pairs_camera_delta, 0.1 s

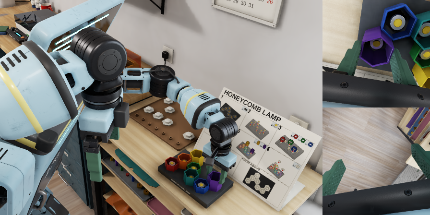R -108 88 631, -4 83 56, 15 -55 82, 110. L 196 247 1173, -3 84 55, -69 -41 59, 47. Base. Camera 927, 4 -83 -55

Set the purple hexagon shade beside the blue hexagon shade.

R: position x=+0 y=+0 z=+0 | L: position x=+0 y=+1 z=+1 grip=+10
